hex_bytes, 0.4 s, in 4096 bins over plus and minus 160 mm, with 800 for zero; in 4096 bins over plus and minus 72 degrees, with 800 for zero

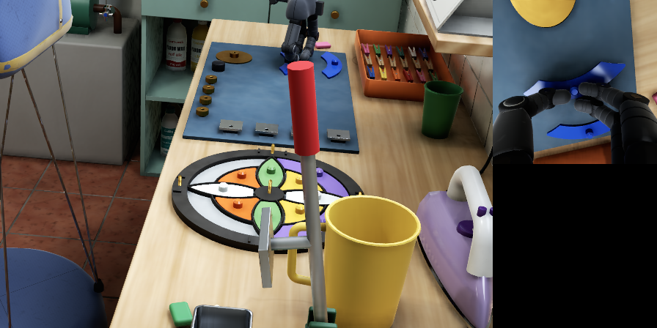R 166 666 1842, -1 100 1, 41 0 91, 8, tips 0 -18 159, 15 15 161, -15 10 160. Base. Camera 1522, 3 46 89, 100 -7 0

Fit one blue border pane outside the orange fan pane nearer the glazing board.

7FE8067E5800800800FFF8008277F08007DA7F18007DE7F6800800800
